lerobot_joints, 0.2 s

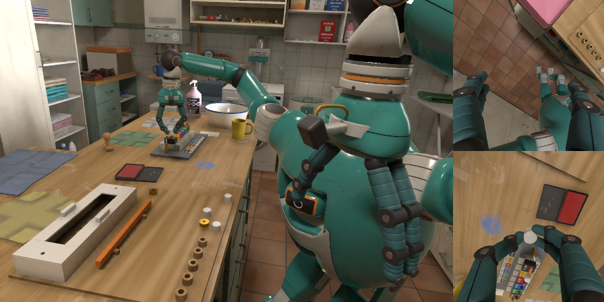R joints 112 130 -73 114 113 -98 28, 324 -498 162, 3 0 -100, 97 -26 3, 11, tips 0 -14 145, 12 13 146, -12 15 146. L joints 147 94 -77 109 -53 115 -34, 369 295 292, 0 0 -100, 0 -100 0, 126, tips 0 75 145, 12 -74 147, -12 -74 147. Torso joints 392. Base. Camera 626 487 485, -44 -82 -36, -89 46 5
{"right_j1.pos": 111.8, "right_j2.pos": 129.7, "right_j3.pos": -72.5, "right_j4.pos": 114.1, "right_j5.pos": 112.6, "right_j6.pos": -98.5, "right_j7.pos": 28.0, "right_grip.pos": 9, "right_thumb_x.pos": 0.0, "right_thumb_y.pos": -14.1, "right_thumb_z.pos": 144.7, "right_index_x.pos": 11.5, "right_index_y.pos": 13.4, "right_index_z.pos": 146.0, "right_middle_x.pos": -11.5, "right_middle_y.pos": 14.7, "right_middle_z.pos": 146.2, "left_j1.pos": 147.0, "left_j2.pos": 94.0, "left_j3.pos": -77.5, "left_j4.pos": 109.5, "left_j5.pos": -52.9, "left_j6.pos": 115.1, "left_j7.pos": -34.1, "left_grip.pos": 100, "left_thumb_x.pos": 0.0, "left_thumb_y.pos": 75.1, "left_thumb_z.pos": 145.4, "left_index_x.pos": 11.5, "left_index_y.pos": -74.1, "left_index_z.pos": 146.5, "left_middle_x.pos": -11.5, "left_middle_y.pos": -74.1, "left_middle_z.pos": 146.5, "t1.pos": 391.8, "forward.pos": 0.0, "left.pos": 0.0, "turn_left.pos": 0.0}

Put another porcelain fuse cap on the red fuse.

{"right_j1.pos": 109.5, "right_j2.pos": 134.4, "right_j3.pos": -74.5, "right_j4.pos": 106.7, "right_j5.pos": 110.6, "right_j6.pos": -98.8, "right_j7.pos": 23.2, "right_grip.pos": 0, "right_thumb_x.pos": 0.0, "right_thumb_y.pos": 1.9, "right_thumb_z.pos": 137.7, "right_index_x.pos": 11.5, "right_index_y.pos": 0.4, "right_index_z.pos": 141.0, "right_middle_x.pos": -11.5, "right_middle_y.pos": -0.3, "right_middle_z.pos": 140.2, "left_j1.pos": 147.2, "left_j2.pos": 93.8, "left_j3.pos": -77.3, "left_j4.pos": 109.3, "left_j5.pos": -52.9, "left_j6.pos": 115.4, "left_j7.pos": -34.0, "left_grip.pos": 100, "left_thumb_x.pos": 0.0, "left_thumb_y.pos": 75.1, "left_thumb_z.pos": 145.5, "left_index_x.pos": 11.5, "left_index_y.pos": -74.1, "left_index_z.pos": 146.5, "left_middle_x.pos": -11.5, "left_middle_y.pos": -74.1, "left_middle_z.pos": 146.5, "t1.pos": 390.5, "forward.pos": -0.1, "left.pos": 0.0, "turn_left.pos": 0.0}
